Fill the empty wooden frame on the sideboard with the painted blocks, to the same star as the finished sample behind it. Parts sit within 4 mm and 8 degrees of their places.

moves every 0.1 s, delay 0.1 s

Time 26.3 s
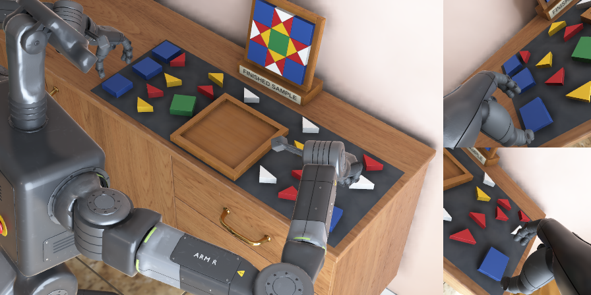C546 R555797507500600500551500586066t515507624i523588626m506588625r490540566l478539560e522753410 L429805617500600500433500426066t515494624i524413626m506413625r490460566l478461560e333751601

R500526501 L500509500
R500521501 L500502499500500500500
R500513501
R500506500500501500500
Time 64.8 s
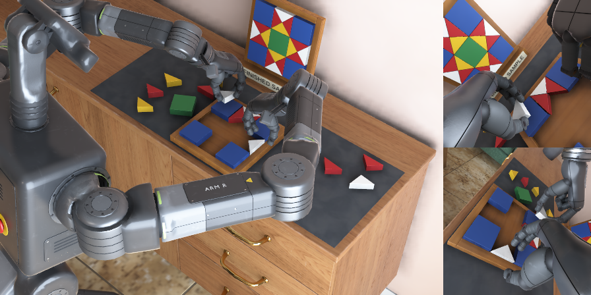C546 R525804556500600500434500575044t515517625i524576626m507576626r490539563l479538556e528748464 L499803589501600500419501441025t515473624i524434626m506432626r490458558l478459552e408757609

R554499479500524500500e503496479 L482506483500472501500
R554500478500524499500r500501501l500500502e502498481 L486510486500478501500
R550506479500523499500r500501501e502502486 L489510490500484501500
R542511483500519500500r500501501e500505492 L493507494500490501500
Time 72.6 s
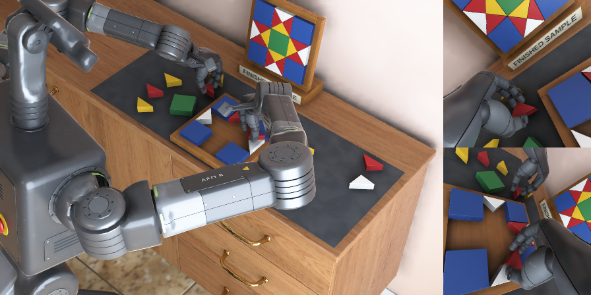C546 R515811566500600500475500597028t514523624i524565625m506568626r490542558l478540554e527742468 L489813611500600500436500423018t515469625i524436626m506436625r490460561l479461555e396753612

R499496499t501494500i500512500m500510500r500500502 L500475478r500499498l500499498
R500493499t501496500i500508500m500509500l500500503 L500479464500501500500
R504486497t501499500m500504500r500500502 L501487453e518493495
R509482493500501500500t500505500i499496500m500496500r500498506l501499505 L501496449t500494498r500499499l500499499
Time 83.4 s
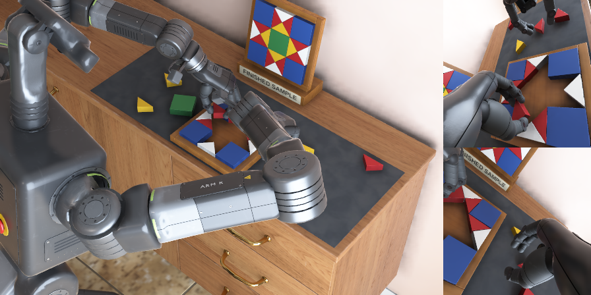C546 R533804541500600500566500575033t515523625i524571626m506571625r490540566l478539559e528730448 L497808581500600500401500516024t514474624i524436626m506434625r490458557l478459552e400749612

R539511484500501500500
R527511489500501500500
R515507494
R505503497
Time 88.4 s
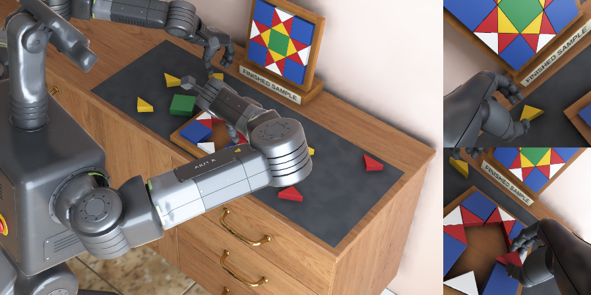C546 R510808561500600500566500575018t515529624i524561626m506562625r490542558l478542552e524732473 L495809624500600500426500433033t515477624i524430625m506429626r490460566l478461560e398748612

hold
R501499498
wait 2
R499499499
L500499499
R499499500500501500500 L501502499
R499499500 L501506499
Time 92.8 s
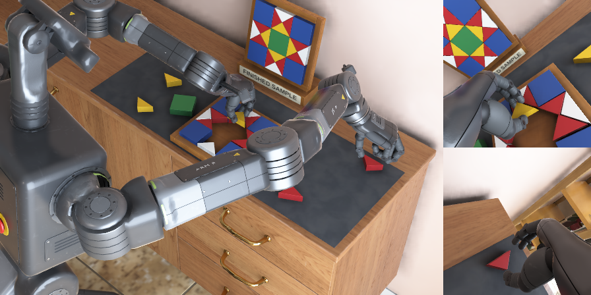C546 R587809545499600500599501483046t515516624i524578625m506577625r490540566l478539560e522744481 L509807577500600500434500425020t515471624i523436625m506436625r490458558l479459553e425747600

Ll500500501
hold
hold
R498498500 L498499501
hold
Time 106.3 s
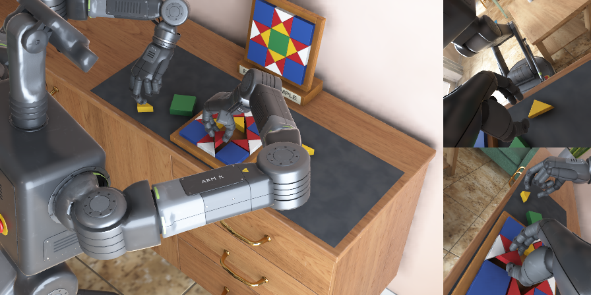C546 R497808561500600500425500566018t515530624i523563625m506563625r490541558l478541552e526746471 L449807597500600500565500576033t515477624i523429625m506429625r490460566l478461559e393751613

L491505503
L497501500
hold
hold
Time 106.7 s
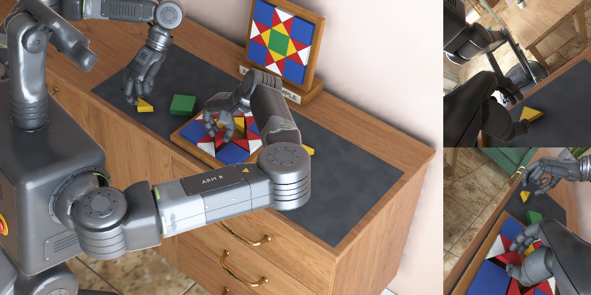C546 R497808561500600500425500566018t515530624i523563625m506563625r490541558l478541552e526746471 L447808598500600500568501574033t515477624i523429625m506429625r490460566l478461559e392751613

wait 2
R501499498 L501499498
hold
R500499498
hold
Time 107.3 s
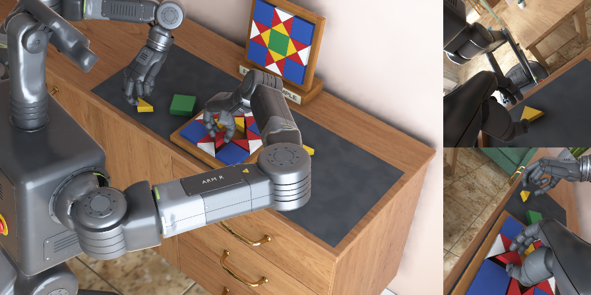C546 R497808560500600500425500566018t515530624i523563625m506563625r490541558l478541552e526746471 L447809597500600500568501574033t515477624i523429625m506429625r490460566l478461560e392752613

hold
R500498499500499500500 L500502499
R500499498500498500500 L500506499
R499501499500498500500 L500512500
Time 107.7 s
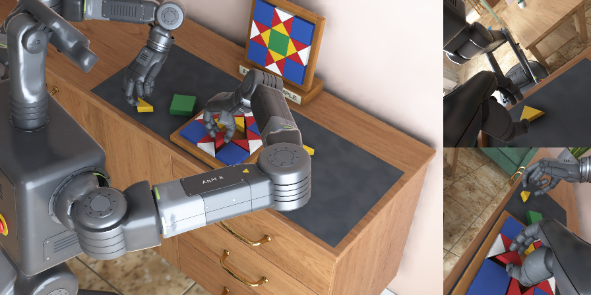C546 R497807560500600500424500565018t515530624i523563625m506563625r490541558l478541552e526746471 L447810597500600499568501574033t515477624i523429625m506429625r490460566l478461559e392752613

R499502499 L500515500t500498500i500502500m500503500
R499504499500499500500 L500514500t500493500i500508500m500508500
R499505497 L500509499t500489500i500511500m500511500
R499505495 L499504499t500499500i500501500m500501500
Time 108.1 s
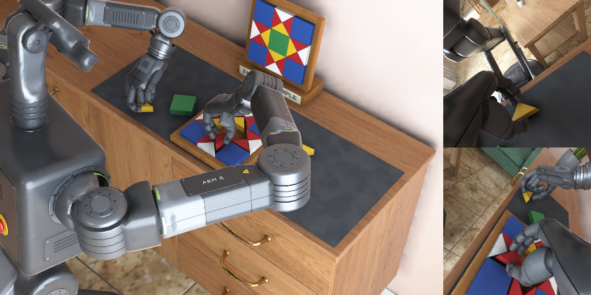C546 R497809560500600500423500564018t515530624i523563625m506563625r490541558l478541552e526747471 L448816598499600499568501574020t515471624i523436626m506436625r490460566l478461559e393755613

R499503492 Lt500495499i500501499m500502499r500500498l501500498
R499502492 Lt501494498i500501499r500500497
R499501494t500505499i500498500m500498500r500501499 L500499499i500503500m500503499l501500497
Rt500502500i500499500m500499500r500501500 Li499504499m500503499r500500497
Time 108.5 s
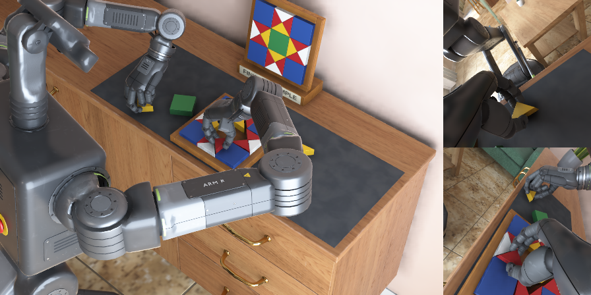C546 R497811558500600500423500564019t515530624i524564625m506564625r490542558l478541552e526748469 L447816598500600500568501574019t515469624i524435625m506436625r490460563l479461557e393755613

Rt500499500i500501500m500501500r500499500 L500497499t500496499m500504499r500500497l500500498
Rt500498500r500499500 L500492499l500500498
Rt500497500i500502500m500502500 L500486499t500495499m500503499r500500497l500500498
Rt500497500i500503500m500502500 L501479498501498499500t500494499l500499498
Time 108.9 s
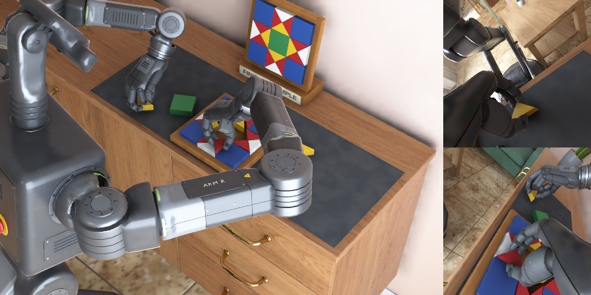C546 R497811557500600500423500564021t515529624i524565625m506565625r490541558l478541552e526748469 L448813598500600500568501574018t515470624i523437625m506437625r490460560l479460555e393754613

R500499499t500496500i500503500m500503500 L504475496500496499500e501488501
R500496499t500496500i500503500 L510475492500492500500m500502499r500499498l500499498
R501493499t500496500i500503500 L518479489500487501500
R505486499501502500500t500499500i500501500r500500502l500500502e500491498 L526487484500480500500
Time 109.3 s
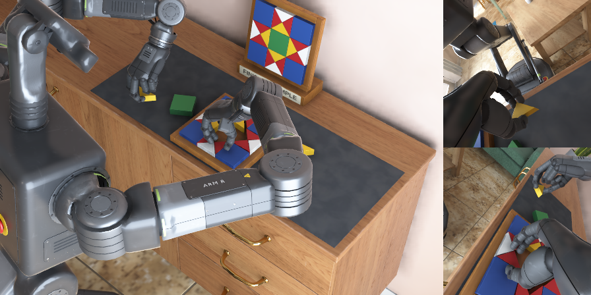C546 R497810557500600500423500564029t515525624i524568625m506568625r490541558l478541552e527747469 L452804595500600500559500581018t515470624i523437625m506437625r490459558l478459552e394750613

R512482499500504500500t500498500i500503500m500503500r500498503l500499503 L532493480500473500500r500498499
R525483499500507500500t500493500i500508500m500509500r500499505 L538497476500468500500
R537488498500511500500t500492500i500508500r500500504l501498503 L544499473500464500500
R549493498500514500500r500500503l501498503 L548500471500462499500e517501495
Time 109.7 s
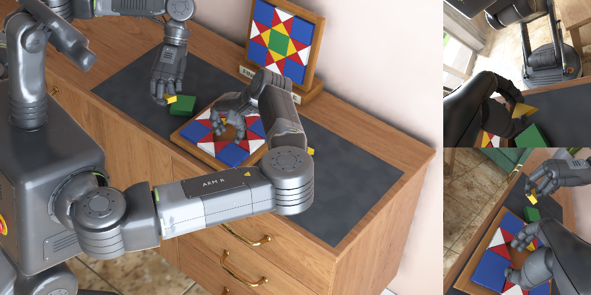C546 R507804558500600500430500571042t515519624i524575625m506576626r490540562l478539555e527744466 L468803587499600500519500598018t515470624i523437625m506437625r490457557l478459552e401751611

R555497499500516500500r500500502 L549499470500461499500e515498495
R557500499500517500500r500500502l500500502 L548499470500461499500e514498495
R555501498500516500500 L546499472500462499500e515497495
R550506498500515499500r500500502 L543500474500464499500
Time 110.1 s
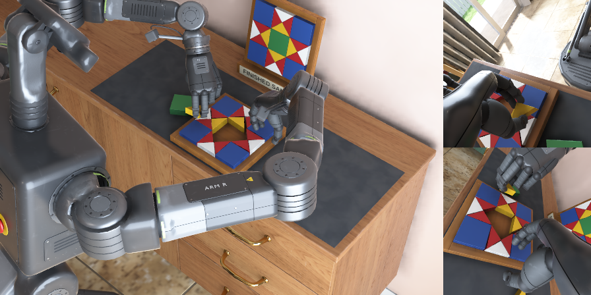C546 R530804558499600500448500586046t515516624i524577625m506577626r490540565l479538558e528746464 L488803575499600500464500593018t515470624i523437625m506437625r490457557l478459552e407750609

R543510499500512499500l500501501e498507507 L540501475500467499500
R529510500501509499500e498506508 L532505479500473499500
R518508500500506499500 L525508484501479498500
R507504499 L516509490501486498500
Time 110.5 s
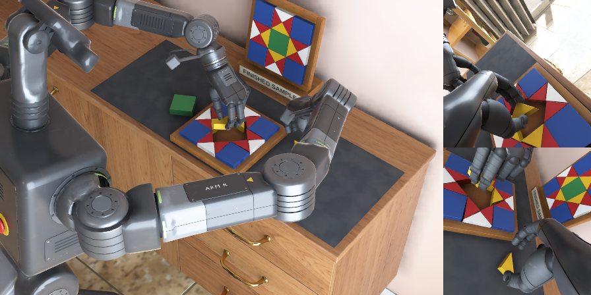C546 R544808558499600500461500592046t515516624i524577625m506577626r490540566l478539559e527748467 L503805567499600500430500572018t515470624i523437625m506437625r490457557l478459552e414747606

L509508493500491499500
L504505497
hold
R499499500
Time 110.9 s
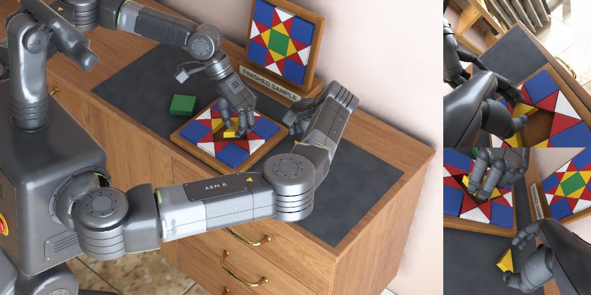C546 R545808558500600500461500592046t515516624i524577625m506577626r490540566l478539559e527748467 L506807566500600500425500566018t515470624i523437625m506437625r490457557l478459552e416747605

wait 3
R498498500
R497498500 L498499500
hold
R499499500
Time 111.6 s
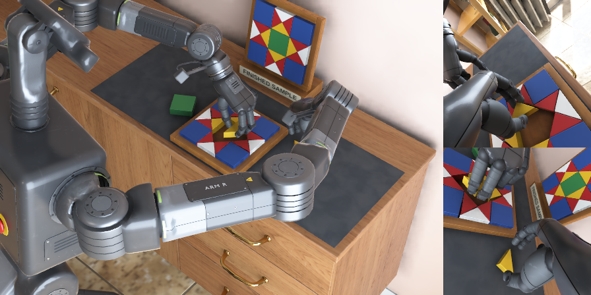C546 R544808558500600500461500592046t515516624i524577625m506577626r490540566l478539559e527748467 L506807566500600500425500566018t515470624i523437625m506437625r490457557l478459552e415747606

hold
hold
R499502499 L501499500
R499507499 L502499499500501500500
R500512499 L503499499500502500500
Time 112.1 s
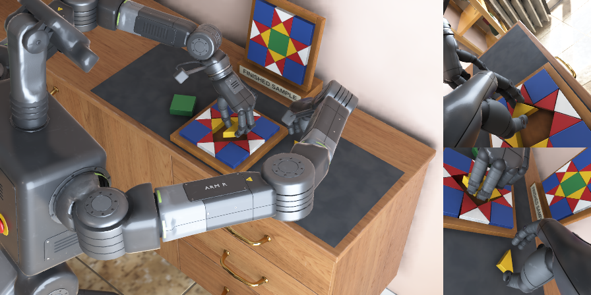C546 R545809558500600500461500592046t515516624i524577625m506577626r490540566l478539559e527749467 L506808566500600500425500566018t515470624i523437625m506437625r490457557l478459552e416748605

R500515500501501500500t500502500i500498500m500497499 L503499499
R500513500t500508500i500492500m500491499 L502500499
R499510499t500512500i500488500m500488500 L500502499
Rt500511500i500488500m500489500 L499504500
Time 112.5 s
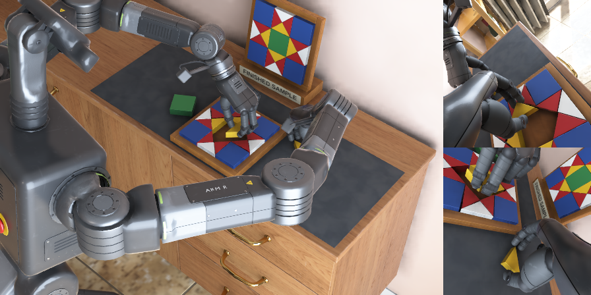C546 R545815558500600500462500593036t515521624i524572625m506571625r490540566l478539559e527753467 L507808566500600500426500567018t515470624i523437625m506437625r490457557l478459552e417748605

Rt500509500i500495500m500496500 L500506500
Rt500499500i500499500m500499500 L504505498
Rt501504499i499499499m500497499r500501499 L509503496
Rt501506498i499497499m500495498r500500497l501500497 L509501496
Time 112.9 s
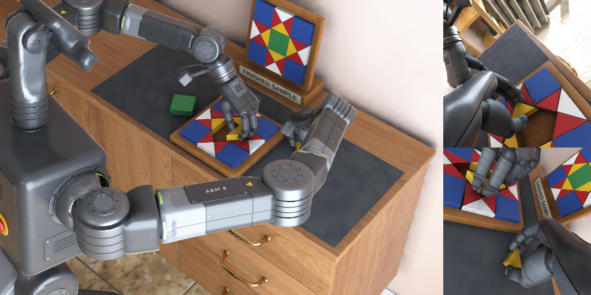C546 R545816558500600500462500593027t515524625i524566626m506567626r490540566l478539559e527753467 L509810565500600500426500567018t515470624i523437625m506437625r490457557l478459552e419750603

Rm500496498 L506500496
Rt500507498i500496499m500495498r500500497
Rm500495499r500500497l500500498 L500499499t499496499i500502500m500502500
R499492499t500507499l500500498 L499500500t500498500i500501500m500501500
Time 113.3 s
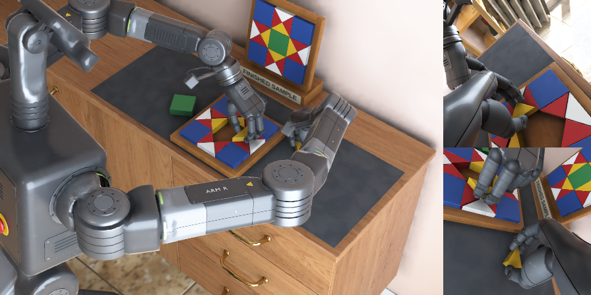C546 R545816558500600500462500593024t515526624i524565625m506566625r491540563l479539556e527753467 L511811564500600500426500567018t515470624i523437625m506437625r490457557l478459552e421750602

R499486499r500500497l500500498 Lt500501500i500499500m500499500
R499478500 Lt500501500m500498500
R499475500r499501498l500501498e501486502 Lt500502500i500498500m500497500
R499475500 Lt500502500i500497500m500497500
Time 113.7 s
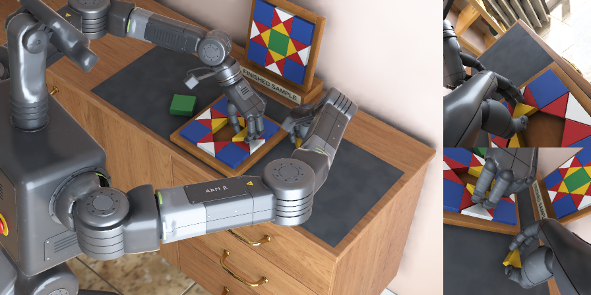C546 R545810558500600501462499593024t515526624i524564625m506566626r491540560l479539554e527749467 L511811564500600500426500567021t515472624i523436625m506436625r490457557l478459552e421751602

R499480499 Lt500502500i500496500m500497500
R499487499r500501499l500501499 L499496499i500496500m500497500
L499492500i500497500
R499497500 L495486503500499500500t500501500i500499500r500501502l500500502e496490503
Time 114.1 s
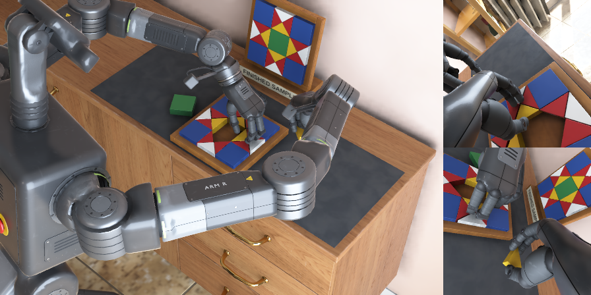C546 R545803558500600500462500593024t515526624i524564625m506566626r490541558l478541552e527746466 L511810564500600500426500567027t515474624i523432625m506432625r490457557l478459552e421750603

R498498500 L490481508500496500500t500503500i500498500m500497500r500502503
R495498500r500501499 L480482518501492500500t500509500i500492500m500492500r500501503l501501505
R490499501 L471486527500487500500t500514500i500487500m500487500r500503504l500501503
R478499503500501500500 L462492535500484500500t500517500i500484500m500484500r500502504l500500503e454488520
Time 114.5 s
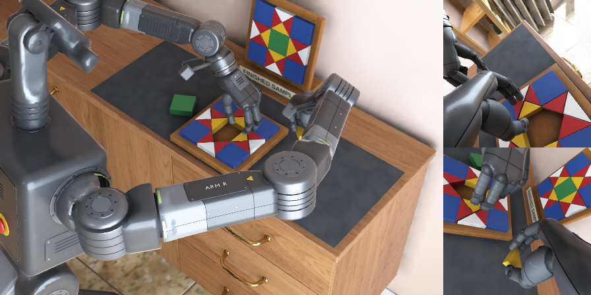C546 R544803558500600501462499593024t515526624i524564625m506566626r490542558l478541552e527746465 L505804570500600500421499561038t515479624i524426625m506426625r490459560l479460556e411744608

R465499505500502500500 L457497539500482500500l500500502e447489519
R452498508500503500500 L454499542500480500500r500500502e444492516
R443499509500503500500 L455502541500480500500e447495511
R439499510500503500500 L461506537500482500500r500499501l500500501
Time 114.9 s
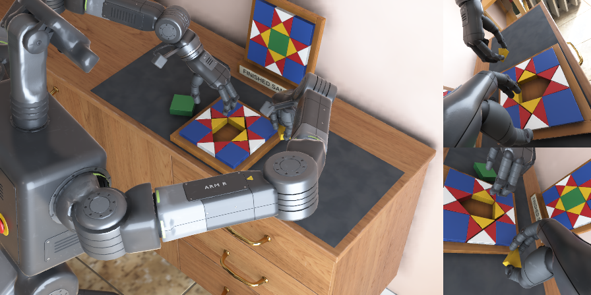C546 R528803561500600500465500594024t515526624i524564625m506566626r490542557l478541552e528741463 L487803586500600500407500537066t515494624i524413625m506413625r490461564l478460558e388740614

R438501509500503500500e495479512 L466511531500485501500r500499501
R443505509500503500500e493479518 L476513522500490501500r500499501
R452509507500503500500e492482519 L486509513500494500500r500500501l501501501
R466510504500502501500e493489517 L494505505
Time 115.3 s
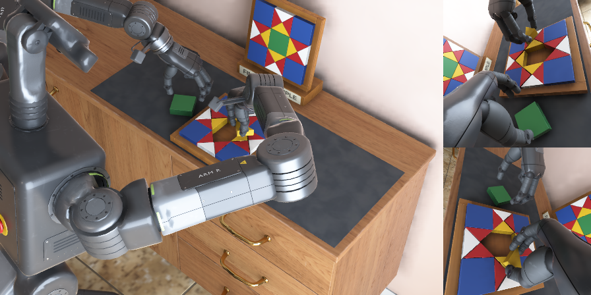C546 R503805564501600500469500595024t515526624i524564625m506566626r490542557l478541552e525732470 L474808598500600500402500519067t515494624i524413625m506413625r490460565l478460559e375742614

R479507502 L498500500501499500500
R490503500
hold
L500499499
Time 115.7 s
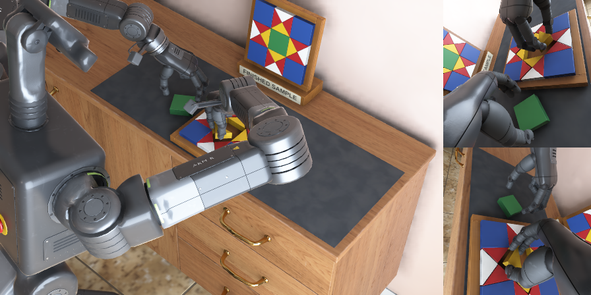C546 R496808565500600500470500596024t515526624i524564625m506566626r490542557l478541552e523730473 L473808598500600500401500517067t515494624i524413625m506413625r490460566l479461560e375742614

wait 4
R500499498
R501499498 L500498498
L501498498
hold
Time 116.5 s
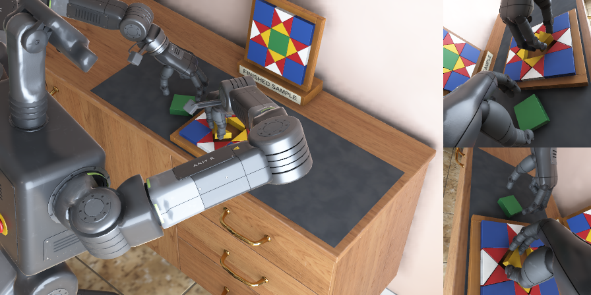C546 R496808565500600500470500595024t515526624i524564625m506566626r490542557l478541552e523730472 L473808598500600500401500517067t515494624i524413625m506413625r490460566l479461560e375742614

hold
hold
R501499499500491500500 L499502499
R503499500500483500500 L499507499
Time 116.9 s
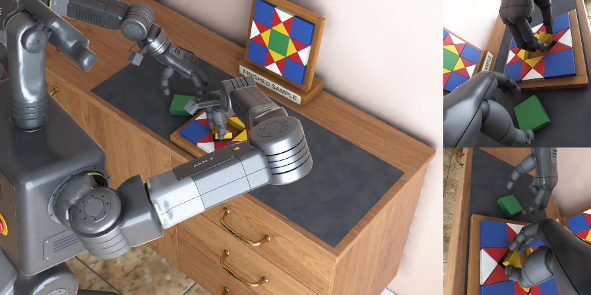C546 R496807565500600500466500594024t515526624i524564625m506566626r490542557l478541552e524732472 L474809598500600500401500517067t515494624i524413625m506413625r490460566l479461560e375742614

R505500500500479500500 L499513499
R505499500501479500500 L499516498t500497500i500504500m500503500
R502500500501486500500 L499514499t500491500i500506500m500508500
R500501499 L500509499t500489500i500506500m500510500
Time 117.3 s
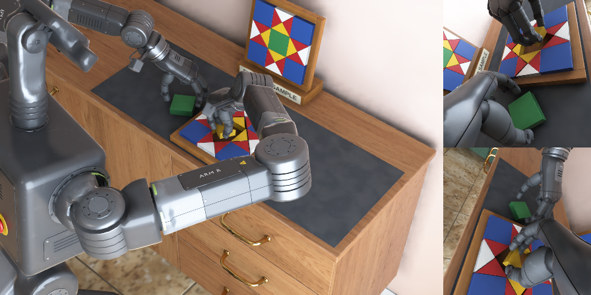C546 R498808566500600500443500582024t515526624i524564625m506566626r490542557l478541552e525743472 L473815598500600500401500517060t515491624i524416625m506416625r490460566l479461560e376745615

R499503499 L500504499t500495500i500506500m500505500
R499505498500503500500 Lt500501500i500505500m500499500
R497505497500511500500e500489499 Lt501497500i500501500m500501500
R494503495500519500500 Lt501492499i500502500m500504499r500499498l500500498
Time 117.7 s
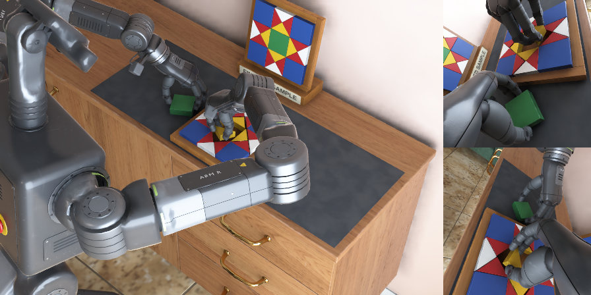C546 R497810566500600500447500585024t515526624i524564625m506566626r490542557l478541552e525741472 L474816598500600500401500517055t515489624i524420625m506419625r490460566l479461560e376745615

R492500494500522500500 Lr500500497
R493499494500521500500 L499497498t501492499i500503500l501500497
R495499496500513500500 L500492498i500504500m500504500r500500497
R498500498500506500500 L500486499r500500497l501500497
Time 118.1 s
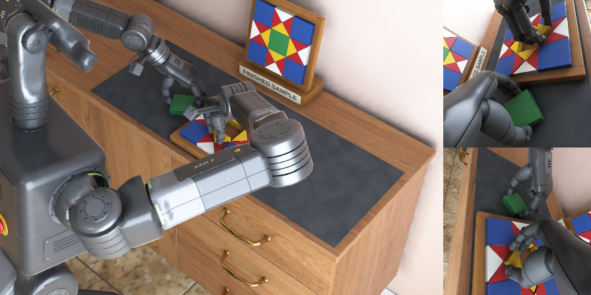C546 R495810564500600500472500596024t515526624i525564625m506566626r490542557l478541552e523730473 L473815598500600500401500517054t515488624i524419625m506419625r490460563l479461557e376745615

L500479499t500493500r500500497
Rt500505499i499498500 L500474499
Rt500502500i500499500m500499500 L500474499r499499498l500499498e499488499
Rt500499500i500501500m500501500 L500478498
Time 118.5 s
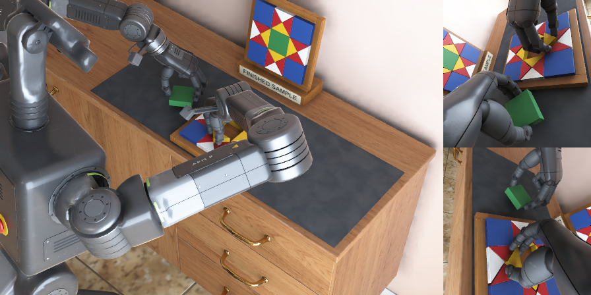C546 R495811564500600500473500596024t515526624i525565625m506566626r490542557l478541552e523729473 L473806598500600500401500517054t515488624i524419625m506419625r490460560l479461554e374742614

Rt500499500i500501500m500501500 L500486498500500501500
Rt500498500i500502500m500502500 L500493499t500492500r500499499l500499499
Rt500497500i500503500m500502500
Rt500493500i500507500m500507500r500499501l500500501
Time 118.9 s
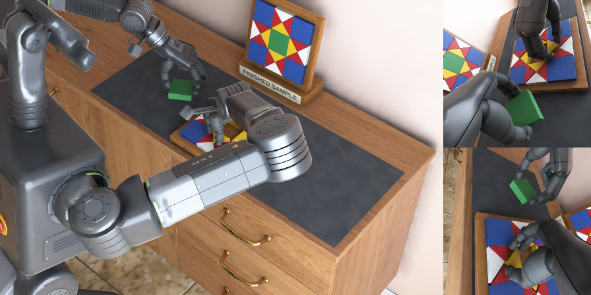C546 R495811564500600500473500596028t515524624i525567625m506569626r490542557l478541552e523729473 L473803598500600500401500517054t515488625i524419625m506419625r490459558l479459553e374740614

R499496498t500491500i499510500m500509499r500500502 Lr500499499
R500492498t500491500i499507500m500506499r500499506l501497503 L500499498
R503484496t500498500i499503500l501498504 L502499495500501500500
R507476493500502500500t500501500r500500504e501489488 L507499491500504500500
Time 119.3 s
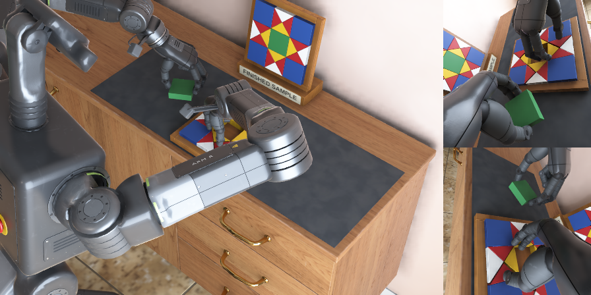C546 R495808563500600500473500596046t515515624i524576625m506576625r490541562l479539555e523728472 L474803598500600500402500517054t515488625i524419625m506419625r490458557l479459552e375740614

R516471485500504500500r500500502l500500502e502484478 L517498481500510500500
R526469477500506500500r500500502l500500502e504487468 L527499471500516500500
R537474469500508500500t500501500e505491460 L536499463500520500500
R544479463500510500500l500500502e505495456 L540501458500522499500
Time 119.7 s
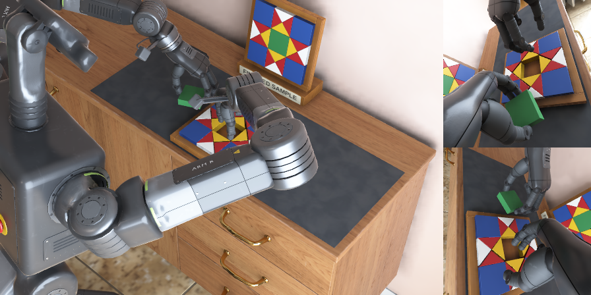C546 R506796555500600500482500598043t515517624i524576625m506576625r490541565l479539558e525722459 L485803588499600500407499537054t515488625i524419625m506419625r490458557l479459552e388741614

R548488460500511500500r500499501e505503454 L539506458500522499500
R549494459500511500500e503507454 L535508462500521499500
R548499459500511500500e501510459 L526509471500516500500
R546499461500511500500e499509463 L516507482500509500500
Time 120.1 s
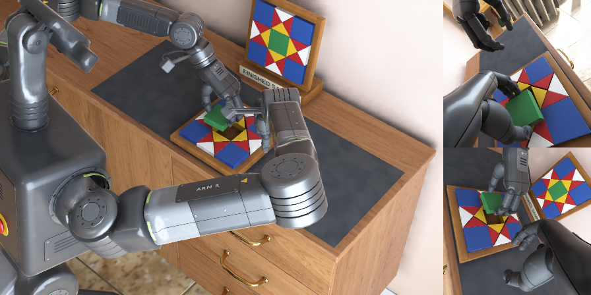C546 R527793539500600501498499600043t515518624i524576625m506576625r490540566l478539559e526724439 L500806572499600500422500563054t515488625i524419625m506419625r490458557l479459552e409746609

R541499466499509500500e498508470 L507504492500504499500
R532498473499507500500e499507479
R521499481499505500500e498505487
R514499489500504499500
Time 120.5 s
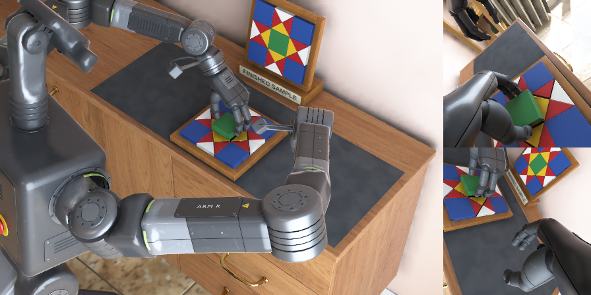C546 R542793527499600500509500600043t515518624i524576625m506576625r490540566l478539559e526727429 L502808570500600500425500566054t515488625i524419625m506419625r490458557l479459552e411747608

R506499495
hold
hold
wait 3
R498498501 L498498501
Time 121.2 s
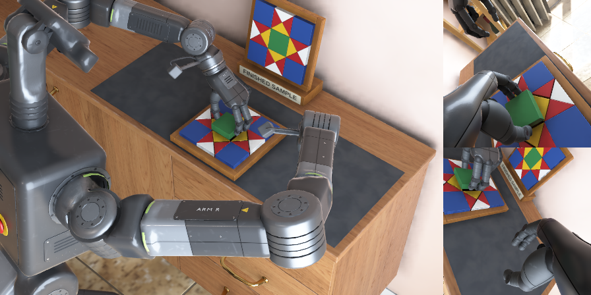C546 R544793526500600500511500599043t515518624i524576625m506576625r490540566l478539559e525727428 L502808571500600500424500565054t515488625i524419625m506419625r490458557l479459552e411747608

hold
R498498501 L498499501
hold
hold
L500499500500500503500
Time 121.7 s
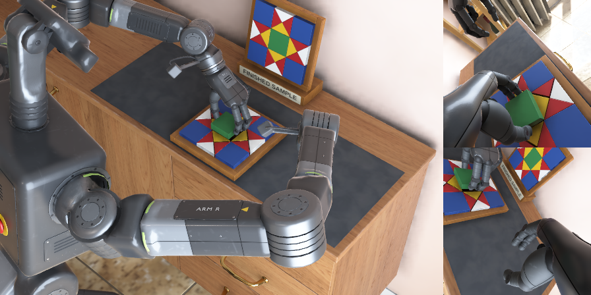C546 R543793526500600500510500599043t515518624i524576625m506576625r490540566l478539559e526727428 L502808571500600500424500566054t515488625i524419625m506419625r490458557l479459552e411747608

L501499500500500506500
L502499500500500508500
L502501500500500507500
L501502500500500505500
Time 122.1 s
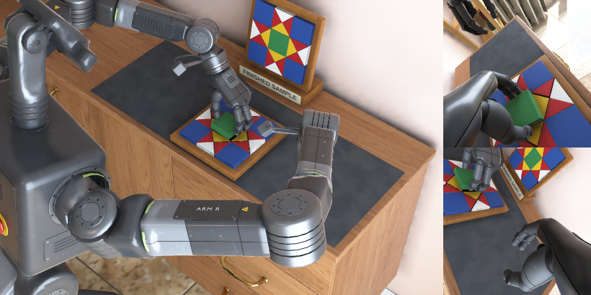C546 R543793526500600500510500599043t515518624i524576625m506576625r490540566l478539559e525727428 L502808571491600500425494566054t515488625i524419625m506419625r490458557l479459552e416746606

L500502500
L500500500500500500500
L501499501
L502499501
